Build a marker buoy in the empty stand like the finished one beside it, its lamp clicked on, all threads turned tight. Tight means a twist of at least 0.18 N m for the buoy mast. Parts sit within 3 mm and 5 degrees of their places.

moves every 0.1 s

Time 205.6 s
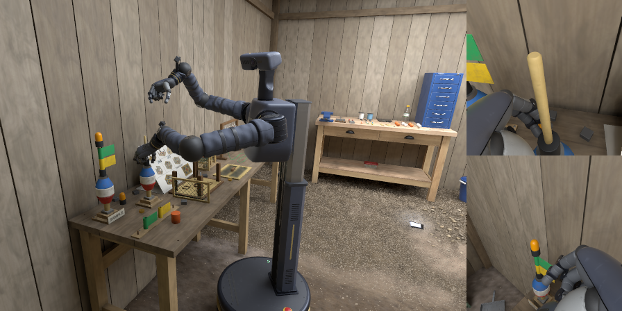C517 R415532571504577436400500495033t515514624i515579625m507544574r490540566l479539560e454540670 L394607577488587548597500524037t515480625i523427626m506427625r490459564l478460558e464565489

L503500502500457500500r500500502e490505537
L502500503500457500500
L502499502499462500500r500501501l501501501
L502500502499471500500e495500537
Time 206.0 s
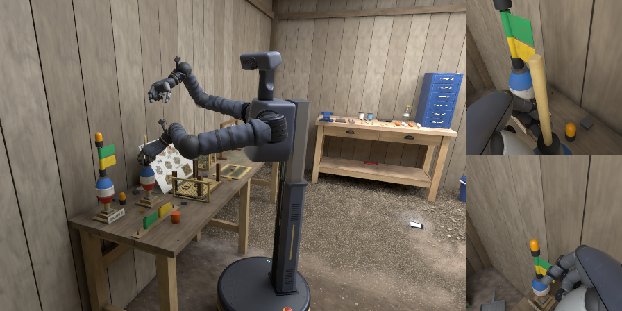C517 R415532571504576436400500495033t515514624i515579625m507544574r490540566l479539560e454540670 L394607577463586534567500575037t515480625i523427626m506427625r490459566l478460559e461568506

L501500501499482500500
L501500500500492499500
hold
hold
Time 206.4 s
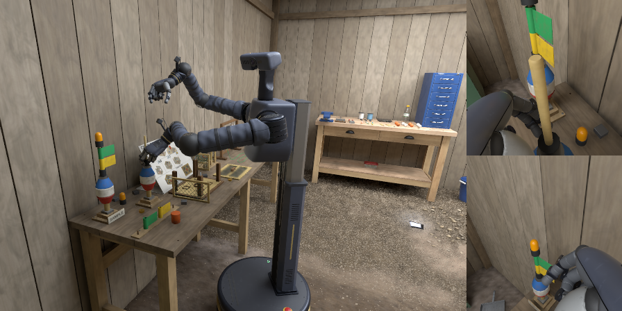C517 R415532571504576436400500495033t515514624i515579625m507544574r490540566l479539560e454540670 L395607577458587527554500584037t515480625i523427626m506427625r490460566l479461560e460567512

hold
hold
L499500500499500500500t500494500i500505500m500505500
hold
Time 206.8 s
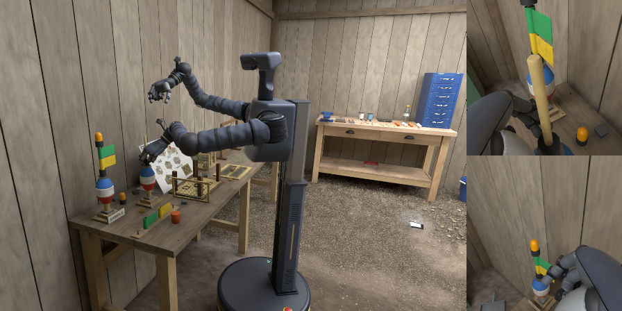C517 R415532571504576436400500495033t515514624i515579625m507544574r490540566l479539560e454540670 L394607577458587526554500584033t515477625i523429626m506429625r490460566l479461560e460567512

L499500500t500494500i500506500m500505500
Lt500494500i500506500m501505500
Lt500494500i500506500m501505500
Lt500497500i500506500m500505500
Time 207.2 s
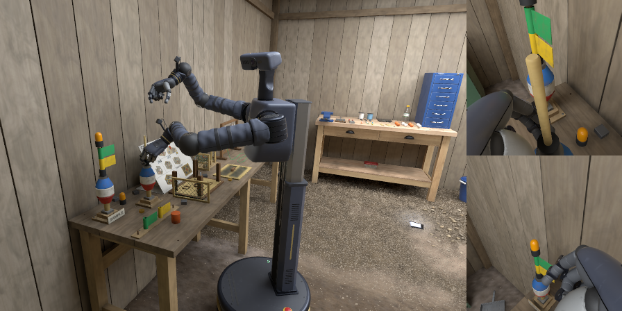C517 R415532571504576436400500495033t515514624i515579625m507544574r490540566l479539560e454540670 L394607577458587526554500584023t515473625i524435626m507435626r490460566l479461560e460567512

Lt501493498i500504499m500503499
L500501499t502478492i499510496m499509496r500499498l500500498
L500501499500504500500t504465485i498516494m499514493r500500497l501500497
L500500499500510500500t505462483i497519493m499517492
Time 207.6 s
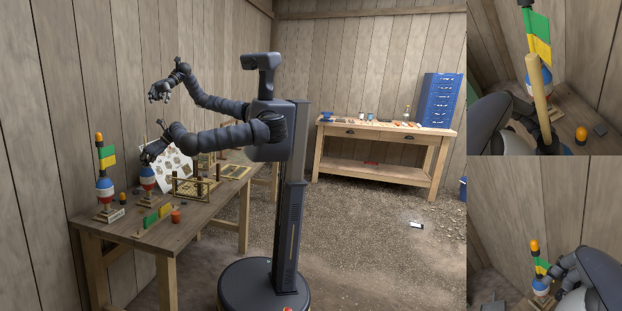C517 R415532571504576436400500495033t515514624i515579625m507544574r490540566l479539560e454540670 L394607577459587528557500582019t515470624i524436625m506436625r490460564l479461558e460567511

L499500498500519500500r500500497l501499497
L498500498501528500500m499518492r500500497e504496465
L497500497501536500500i497519493l500500497
L497500497501541500500r500500497l500500498
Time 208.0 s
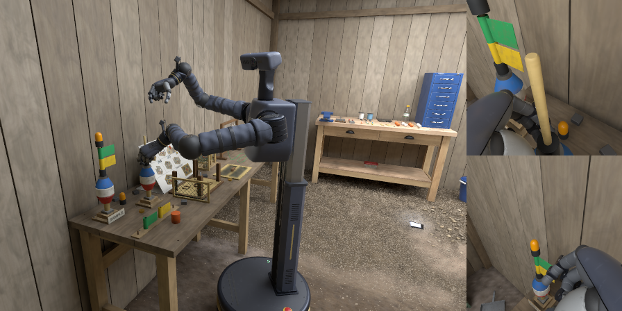C517 R415532571504576436400500495033t515514624i515579625m507544574r490540566l479539560e454540670 L394607577475587543587500550019t515470624i524436625m505436625r490460561l479461555e462566498

L497501498500543499500e510495464
L497502500500543499500r500499497l500499498e507489474
L497501500501538500500e503487485
L497501500501533500500
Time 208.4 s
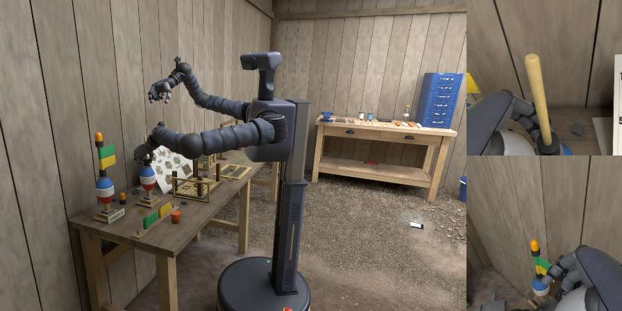C517 R415532571504576436400500495033t515514624i515579625m507544574r490540566l479539560e454540670 L394607577503587549600500494019t515470624i524436625m505436625r490459558l479460553e465562487

L496501500501530500500r499499498l500499499
L496501500501530499500
L497501501500530499500
L498501502500529500500t504463483r500498499l500499499
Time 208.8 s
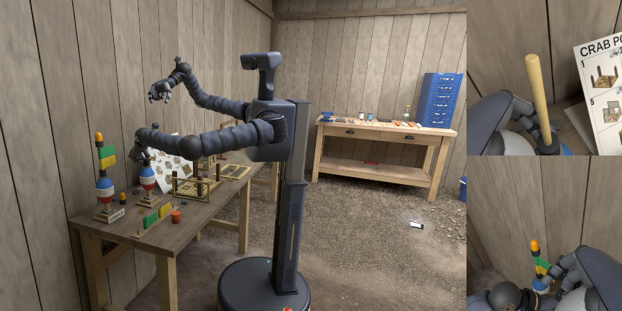C517 R415532571504577436400500495033t515514624i515579625m507544574r490540566l479539560e454540670 L393607577524587543588499452019t515470624i524436625m505436625r490458556l478459552e464565491

L498501502500526500500
L499501501500520500500
L501501501500511500500
hold
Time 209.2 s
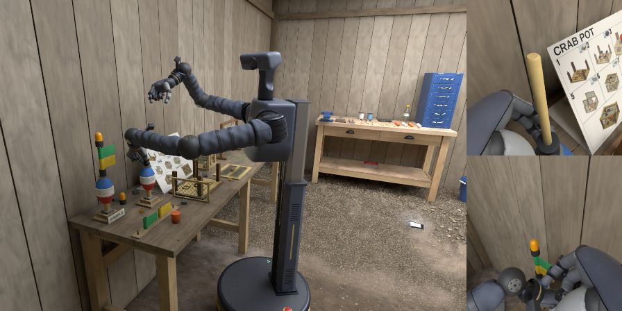C517 R415532571504576436400500495033t515514624i515579625m507544574r490540566l479539560e454540670 L393607577534587537574499433019t515470624i524436625m505436625r490457556l478458551e461567501

L500501500500500500500
L500501500
Lt502477492i498512496m500511496
Lt500496499i500502499m500502499
Lt500501500i500499500m500499500
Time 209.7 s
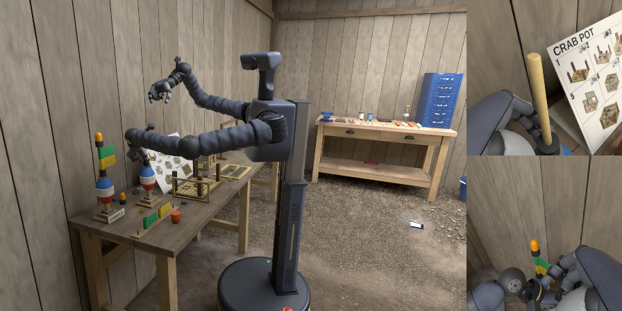C517 R415532571504576436400500495033t515514624i515579625m507544574r490540566l479539560e454540670 L393607577533587537575500433020t515471624i524436625m505436625r490457556l478458551e461568501

Lt500502500i500498500m500497500
L500500500500498500500t500503500i500497500m500496500
L501499500500494500500t500506500i500494500m500493500r500501501l500501501
L501499499500487500500t500509500i500492500m500493501r500501502l500500503
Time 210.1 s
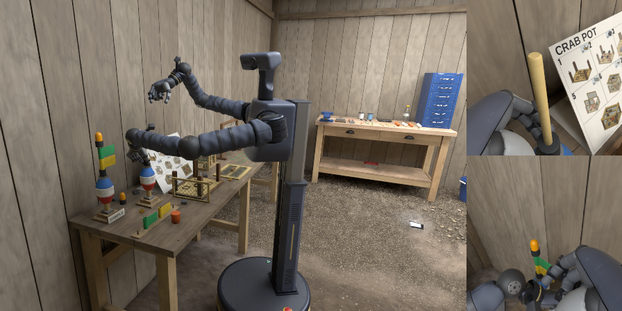C517 R415532571504576436400501495033t515514624i515579625m507544574r490540566l479539560e454540670 L393608577532587538577499436028t515475625i524432625m505432625r490457556l478458551e462568499

L501499498500478501500t500506500i500494500m501495501r500502506l500501504e506490471
L502499498500472501500t500503500m501498500r500501504l501503504
L504500498500470500500r500501507l501502505
L504500500501471499500t500499500i499500500r500501505l500500503e504495487
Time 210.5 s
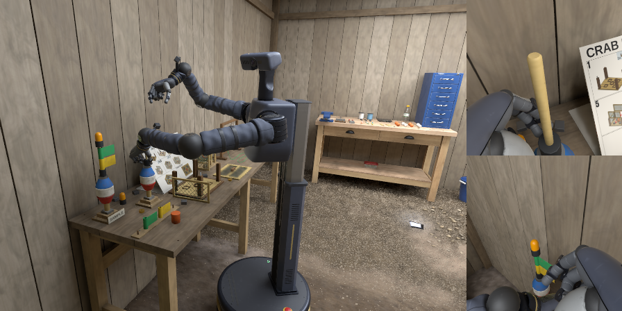C517 R415532571504577436400500495033t515514624i515579625m507544574r490540566l479539560e454540670 L393608577515587546595500469039t515481625i524426625m506427625r490459561l478461556e464562488

L504500501501469499500l500500503e504513495
L503500500500465500500e502522504
L502499500500461500500r500500501
L502499500500458500500l501500501
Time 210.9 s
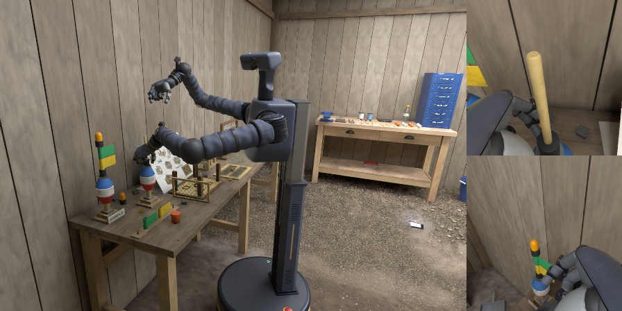C517 R415532571504577436400501495033t515514624i515579625m507544574r490540566l479539560e454540670 L394608577492587549598499518038t515480625i523426625m506427625r490460565l478461559e465568488

L503499501500459501500
L502499502500466501500e492503531
L502500502500475500500
L501500500499486499500
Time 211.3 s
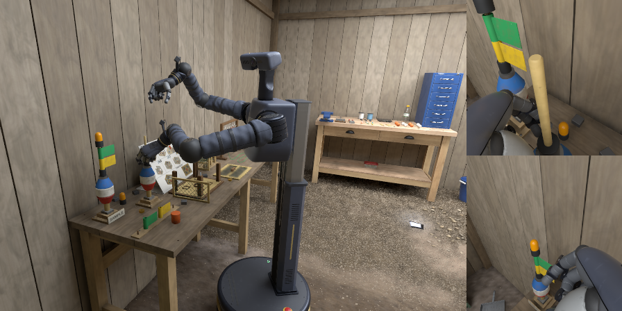C517 R415532571504576436400500495033t515514624i515579625m507544574r490540566l479539560e454540670 L394607577468586540578500562038t515480625i523426625m506427625r490460566l479461560e462570500

hold
hold
hold
Lt500494500i500505500m500505500
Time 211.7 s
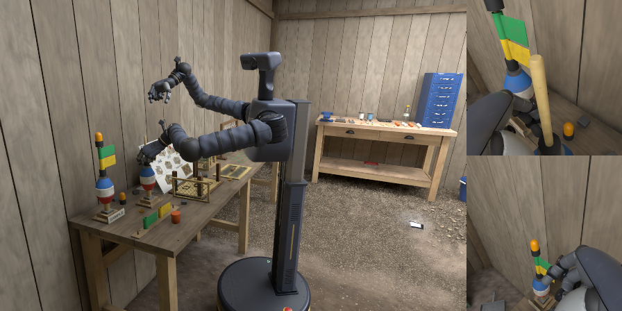C517 R415532571504577436400500495033t515514624i515579625m507544574r490540566l479539560e454540670 L394607577467587538576500565038t515480625i523426625m506427625r490460566l479461560e462570502

hold
Li500505500m500505500
L500500500t500495500i500505500m500505500
Lt500496500i500505500m500505500
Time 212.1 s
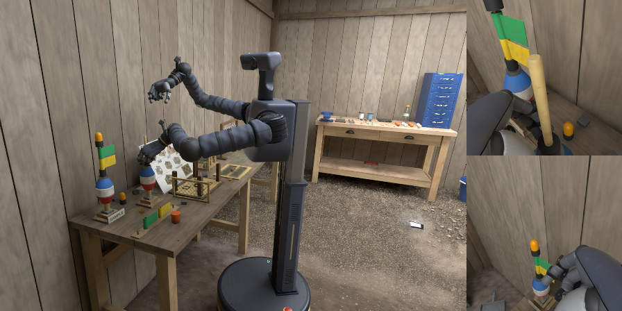C517 R415532571504576436400500495033t515514624i515579625m507544574r490540566l479539560e454540670 L394607577468587538576500565026t515474625i523432625m506433625r490460566l479461560e462570502

Lt500495500i500505500m500505500
Lt500500499i500506500m500502500
L500500500500501500500t501491498i500504499m500503499
L500500500500505500500t502477492i499510496m500509495r500500497l500500498
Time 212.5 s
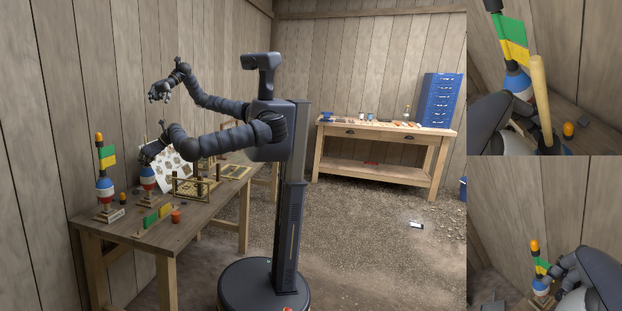C517 R415532571504576436400500495033t515514624i515579625m507544574r490540566l479539560e454540670 L394607577468587538576500565022t515473625i524436626m506436625r490460566l479461560e462570501

L500500499500511500500t504464485i498515494m499515493
L499500499500519500500t504463483i497518493m499516492r500500497l501500497
L497500498500528500500m499517493r500500497l501499497e507497472
L497501498501536500500i497519493r500500497
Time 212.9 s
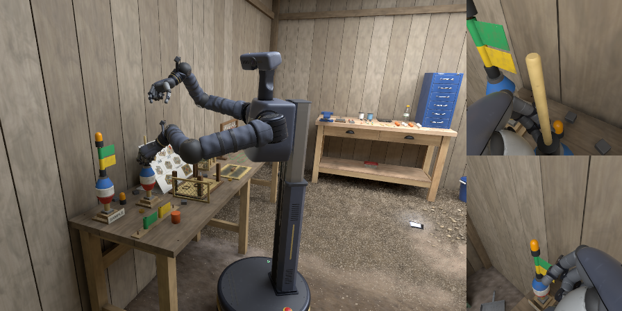C517 R415532571504576436400500495033t515514624i515579625m507544574r490540566l479539560e454540670 L394607577479587544591500542018t515470624i523436625m506436625r490460563l479460556e464569494

L497501499501541500500r500500497l500500498e507492474
L497501499500539500500m500517492r500500497l500500498
L496501500500535500500
L496501500500532499500t505465484r500499497l500499498e498495503
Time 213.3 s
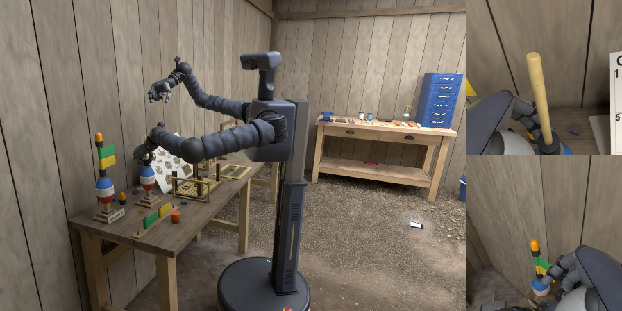C517 R415532571504577436400500495033t515514624i515579625m507544574r490540566l479539560e454540670 L394607577506587549599500488018t515469624i524436625m507436625r490460559l479460554e466566487

L497501501501531500500e496500510
L497501501501531500500
L498500502500529500500r499499499l500499498
L498500502500526500500
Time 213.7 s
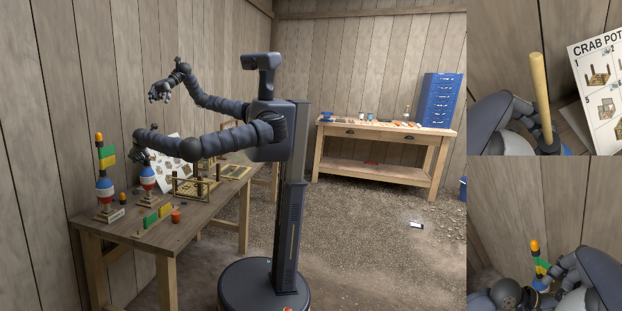C517 R415532571504577436400500495033t515514624i515579625m507544574r490540566l479539560e454540670 L393607577527587542585499447018t515469624i524436625m507436625r490459557l478459552e463568494

L499500502500518500500
L501500501500509501500r500499499
hold
hold
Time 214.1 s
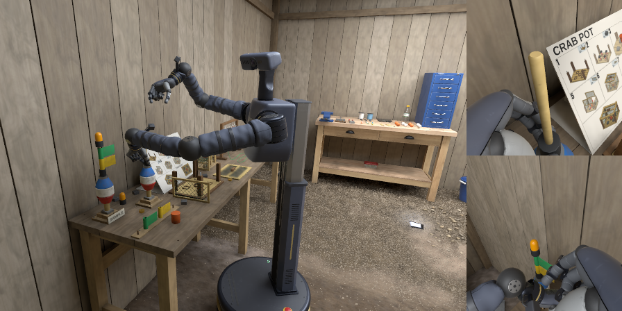C517 R415532571504576436400500495033t515514624i515579625m507544574r490540566l479539560e454540670 L393607577533587537574500433018t515469624i524436625m507436625r490458556l478458551e462568500

hold
hold
Lt503473489i497515495m499514494r500499500
Lt501490498i499505499m499505499r500499500
Lt500501500i500499500m500499500r500501500
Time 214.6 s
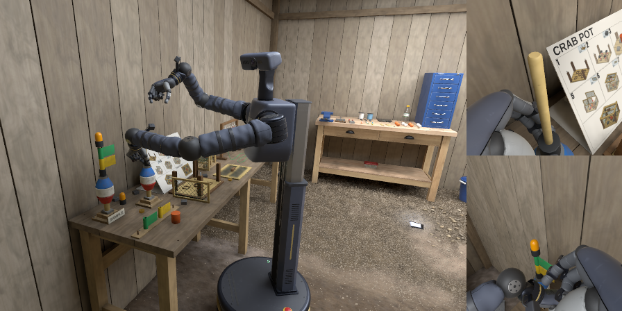C517 R415532571504576436400500495033t515514624i515579625m507544574r490540566l479539560e454540670 L393607577533587537574500433020t515470624i524435626m507436625r490457556l478458551e462568500

L500501500500499499500t500502500i500498500m500498500r500501500
L500501500500495499500t500503500i500497500m501496500
L501500500500490500500t500503500i500496500m500496500
L502500498500481500500t500509500i500493500m500492500r500500503l500501504
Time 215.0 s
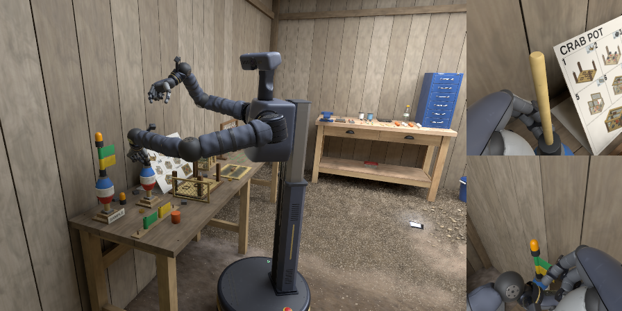C517 R414532571504576436400501495033t515514624i515579625m507544574r490540566l479539560e454540670 L393608577529587540581499442027t515474624i524431626m507432625r490458556l478458551e462569498

L502500498500473500500t500507500m499494500r500501504l500501503
L503499498500469500500t500505500r500501507l501502506
L504499500500469500500t500501500l500500503e506495482
L504500501501469500500r500501504l500500503e506513492
